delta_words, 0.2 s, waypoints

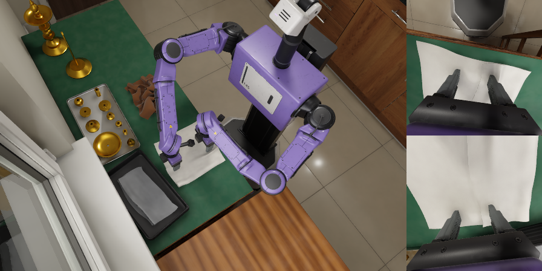R -51 1321 463, 1 100 0, 55 -1 -84, 64. L 92 1321 554, 1 100 -1, 54 -1 -84, 64. Base. Camera 1335, 6 91 41, 100 -7 0

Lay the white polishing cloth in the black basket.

R down 7 tipaway 0 close 1 L down 5 B500500500
